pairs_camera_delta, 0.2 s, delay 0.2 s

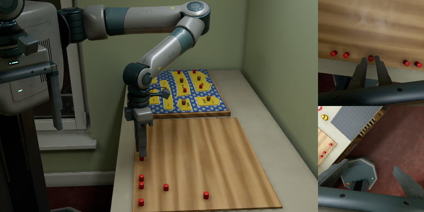R -266 54 715, 2 91 42, -79 27 -55, 128. L -58 145 1185, 2 91 42, 32 40 -86, 24. Base. Camera 677, -2 -91 -42

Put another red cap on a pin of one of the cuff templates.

R: position x=+0 y=+0 z=+0 | L: position x=+1 y=+17 z=+8 rotation rx=+0.0 ry=+0.5 rz=+0.2 | base forward=+0 left=+0 turn_left=+0.0
